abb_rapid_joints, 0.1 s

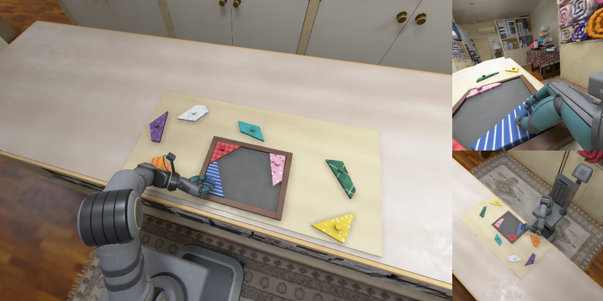R joints -9 33 20 118 112 -85 41, 432 -26 938, 64 -54 -55, -63 -78 3, 7, tips 14 25 104, 14 50 106, 5 38 53. Torso joints 545. Base. Camera 214 -198 1642, 44 20 -88, 29 -96 -7
MoveAbsJ [-9.1,32.5,19.7,118.3,111.5,-85.2,40.7], vmax, fine, tool0;
g_MoveTo 6.6;
Set_thumb [13.6,24.8,103.9];
Set_index [13.6,50.2,105.6];
Set_middle [5.1,37.7,52.8];
Set_torso [545.1];
Set_base [0.0,0.0,0.0];

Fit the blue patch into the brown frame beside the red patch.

MoveAbsJ [-9.2,32.7,19.7,118.4,111.6,-85.1,41.1], vmax, fine, tool0;
g_MoveTo 0.0;
Set_thumb [15.0,35.8,100.6];
Set_index [15.1,39.0,102.1];
Set_middle [5.1,37.8,52.8];
